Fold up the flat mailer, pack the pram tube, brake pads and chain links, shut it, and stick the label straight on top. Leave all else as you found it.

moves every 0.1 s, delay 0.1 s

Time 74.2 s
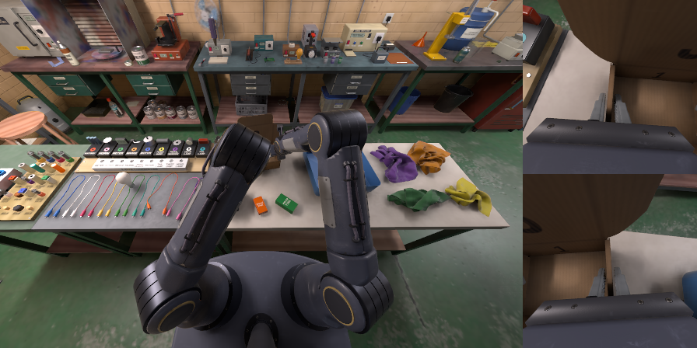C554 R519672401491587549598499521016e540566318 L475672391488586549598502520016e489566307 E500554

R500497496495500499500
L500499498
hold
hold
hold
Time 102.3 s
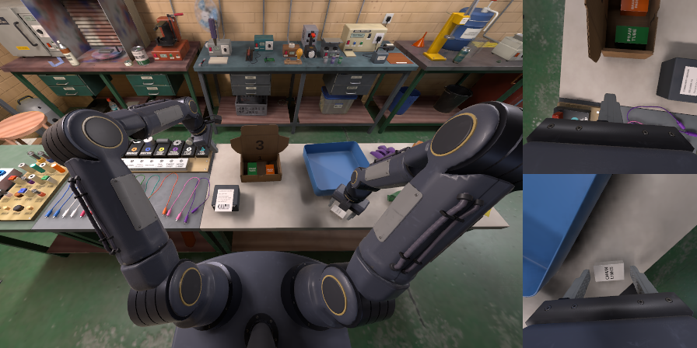C554 R581677324500600499572500430073e574548292 L450649384525596507504507400000e422562308 E500554

hold
hold
R500499499500500500478
hold
hold
hold
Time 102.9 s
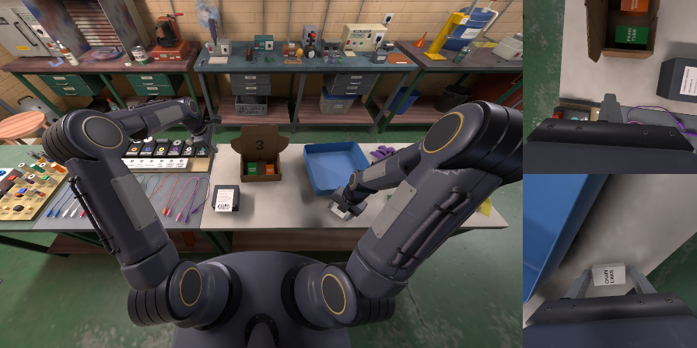C554 R581678324500600500572500430055e574548292 L450649384525596507504507400000e422562308 E500554

R500499499500500500493
hold
hold
R500500500
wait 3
R500486499501497500500
R499472499501493500500
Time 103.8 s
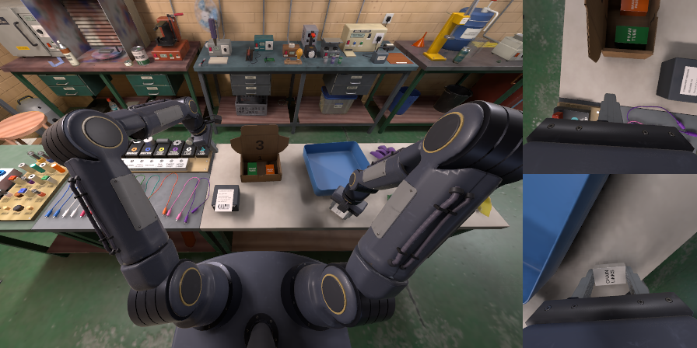C554 R581676324500600500573500431054e574547290 L450649384525596507504506400000e422562308 E500554

R495457502500488500500
R490452506499483500500
R479460513500475500500
R468476520500468500500
R458489527500463500500
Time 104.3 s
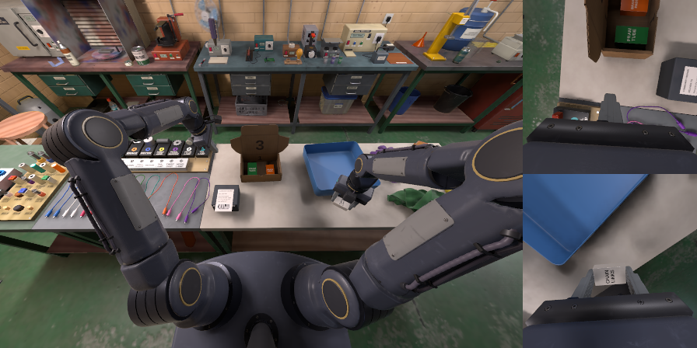C554 R573657329500600500592500461054e574541276 L450649384525596507504507400000e422562309 E500554

R451496531500462500500
R448499532500462500500
R448500533500462500500
R449500532500462501500
R449499532500462501500
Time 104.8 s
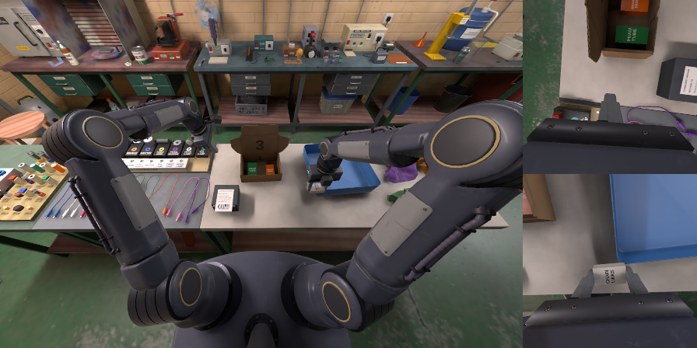C554 R550657344501600499598499521054e565545291 L450649384525596507504507400000e422562308 E500554

R450499532501463501500
R449499533501462500500
R451500532501463500500
R451500531500463500500
R453502530500463501500
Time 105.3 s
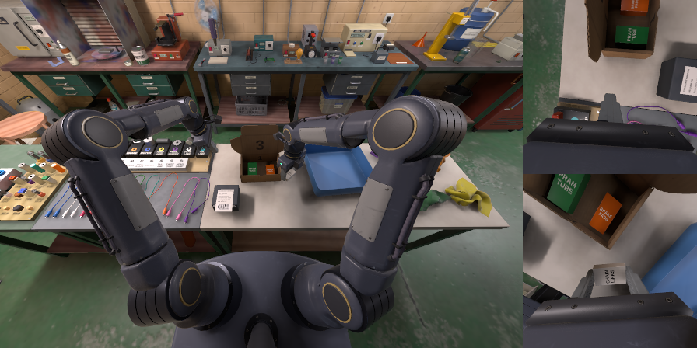C554 R522657362501600499558500581054e555554307 L450649384525596507504507400000e422562308 E500554

R456504528500463501500
R462506525501465501500
R468507521501468500500
R476506515501475500500
R483505510501482500500
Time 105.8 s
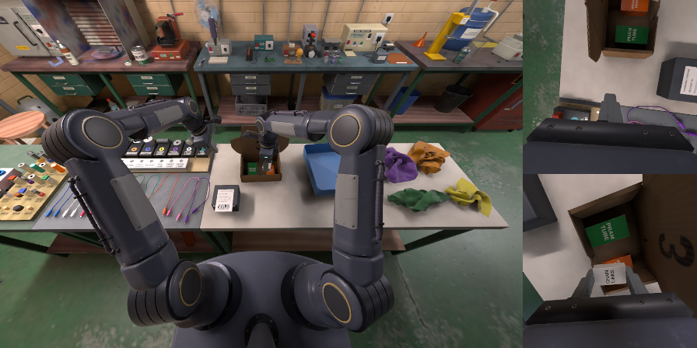C554 R504659374501600499508500600054e546566319 L450649384525596507504507400000e422562308 E500554

R492502505501490501500
R498500501
R501499499500500500500
hold
hold
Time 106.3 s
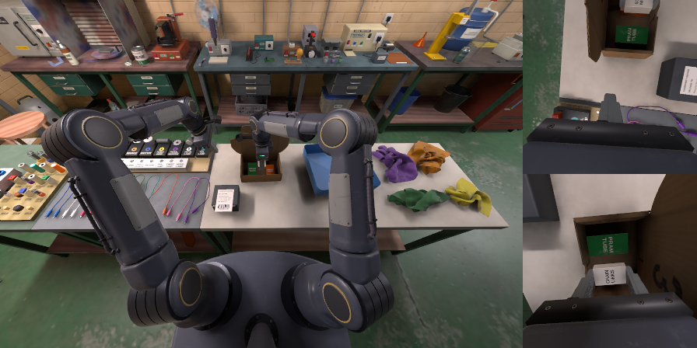C554 R501660376500600500495500600054e545568320 L450649384526596507504507400000e422562308 E500554

R501511499
R501523499
R501531499
R500532499
R500527499
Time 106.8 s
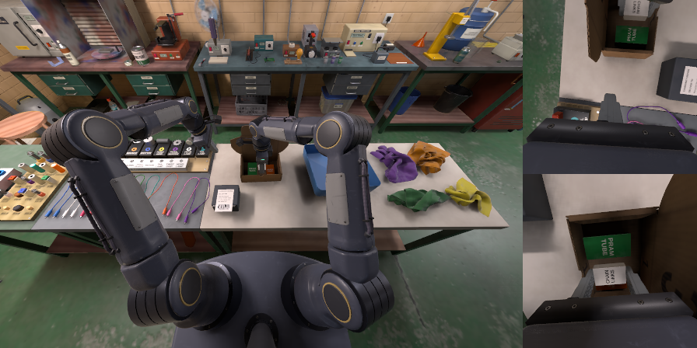C554 R501672376500600500495500600054e544573323 L450649384526596507504507400000e422562308 E500554

R501520499500500500510
R501509500500500500507
hold
hold
hold
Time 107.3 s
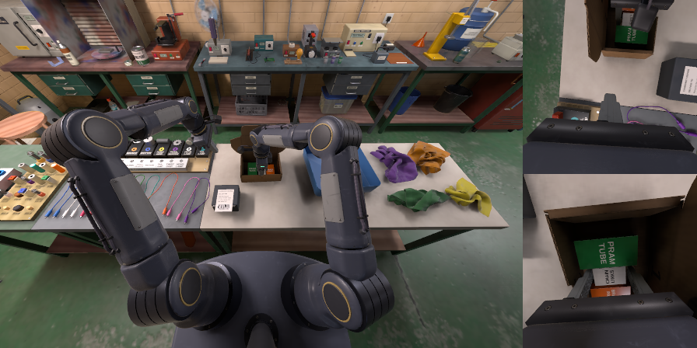C554 R501677376500600500495500600064e543576325 L450649384526596507504507400000e422562308 E500554

hold
hold
hold
R500488499 L506501511501500500500
R500474499500500500460 L512502525
R500460500501500501460 L520503537501500500500
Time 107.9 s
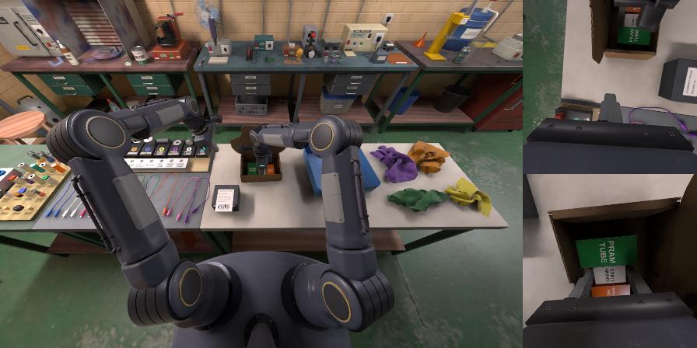C554 R501673376500600500495500600061e543573324 L453650389526596508504507400000e424565312 E500554

R502455499500501501460 L524503541502499500500
R505461500500508501460 L528502532
R509475500501517501462 L526501517
R512489500502525501500 L517499506
R514496501502529502500
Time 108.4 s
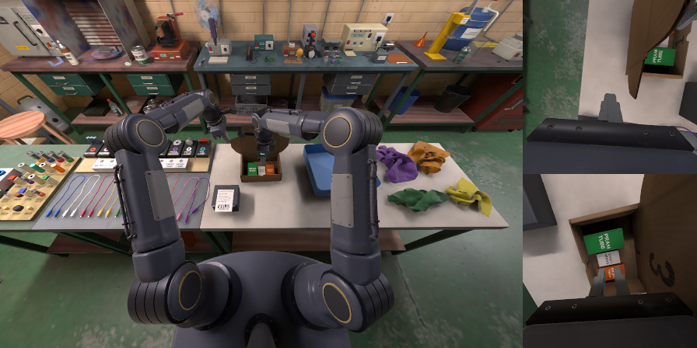C554 R504657376499600502516498599002e547565317 L464651402526596509505508400000e433574322 E500554

R514501502502531502500
R515502502502532502500
R515501502502531502500
R516501502502530503500
R516501501502531503500
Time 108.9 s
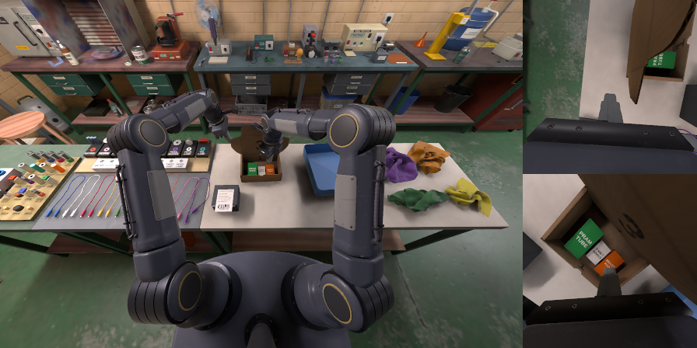C554 R511658378497600506565497576000e548561314 L464651402526596510505509401000e433574322 E500554

R516501501502531502500
R515501502502531502500
R515502502503531502500
R515501501502530502500
R514500501502529502500
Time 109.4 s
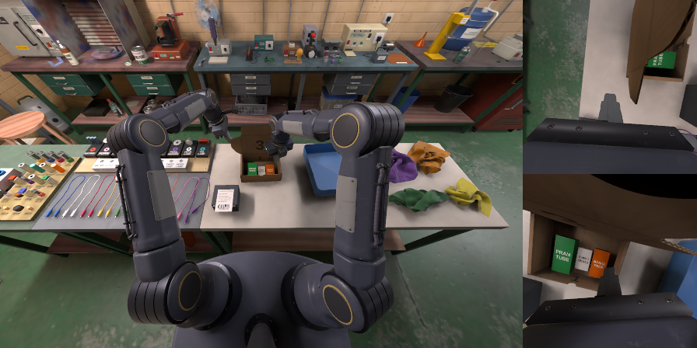C554 R519659379498599512595498531000e547558311 L464651402526596510505509401000e433574322 E500554

R512500501502524502500
R509501501501517501500
R505500500501509501500
R502500499500503500500
hold
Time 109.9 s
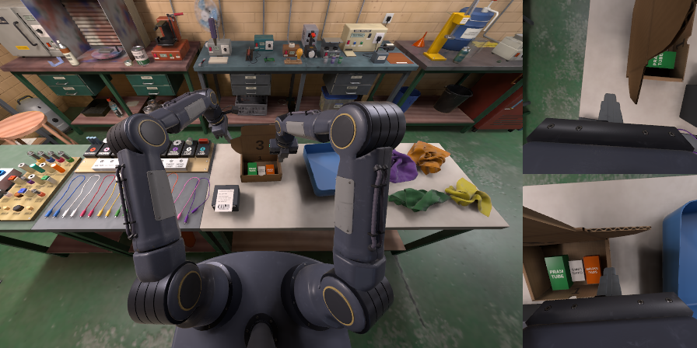C554 R523659379499599514600500504000e546557310 L464651402526596510505509401000e433574322 E500554

hold
R500507499 L504499495
R500514499 L508499490
R501518497 L510499488
R501516496 L509499487
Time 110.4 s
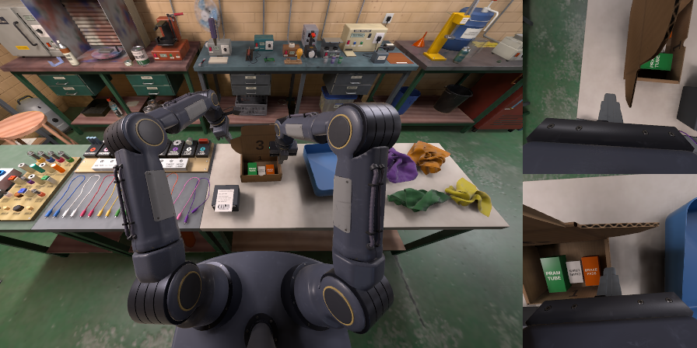C554 R523663379499599514600500505000e545559312 L467651399526596510505509401000e433571321 E500554

R501513496 L504499484e501489492
L499500482501500499500
L498500481501501498500
L499500480501501496500
L502499481502501495500
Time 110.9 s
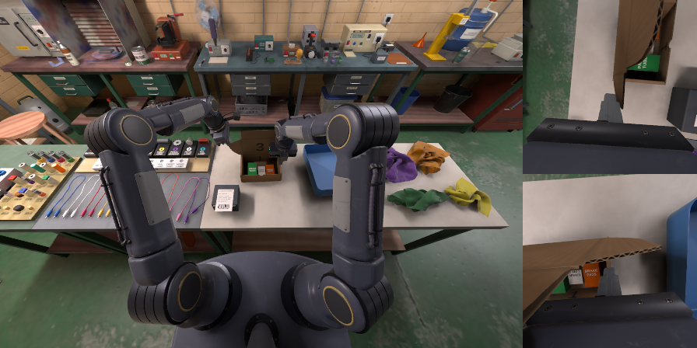C554 R522664380499599515600500505000e545559312 L467651391528595511505510401000e430565315 E500554

L505499480503501496500
L510498481505500499500
L514499483508499504500
L519499486511499508500
L522499489512498510500
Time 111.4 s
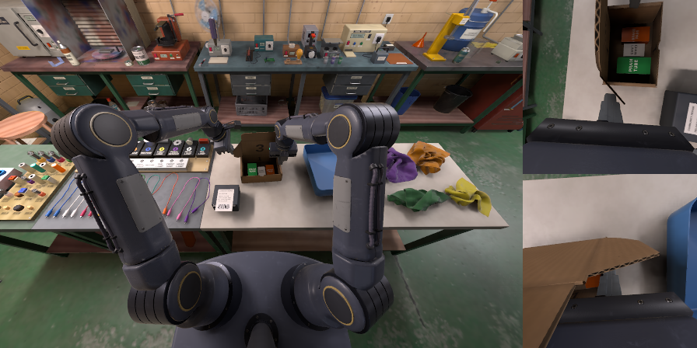C554 R522663380499599515600500505000e546559312 L473651383524594525505524403000e430557307 E500554

L526499494512497511500
L527499499512497512500
L526498506511496513500
L525498512511495512500
L522498517510496510500
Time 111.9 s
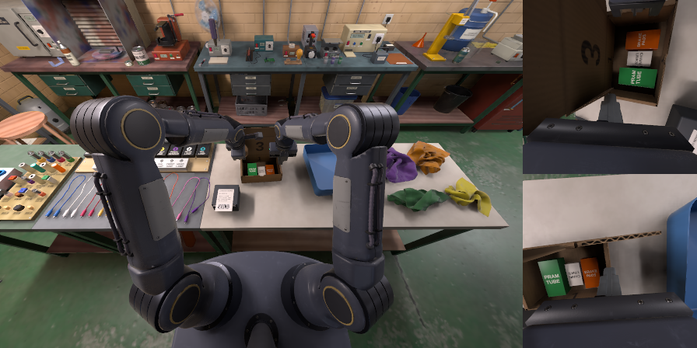C554 R522664380499599515600500505000e545559313 L483651384504591542505542409000e452551303 E500554

L517498520509498507500
L512498519508499504500
L507499513506500501500
L498499494499501498500
L488499477491502495500
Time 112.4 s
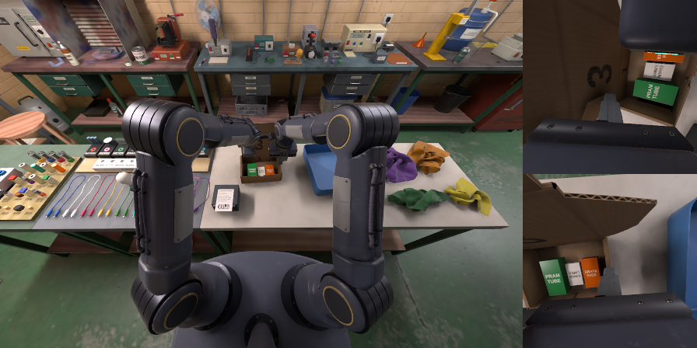C554 R522664380499599515600501505000e545559312 L487651388499587549504549413000e462552304 E500554

L477500475486504490500
L471501484485506485540
L474502491485506483540
L485503493486505484540
L491506491484504481540
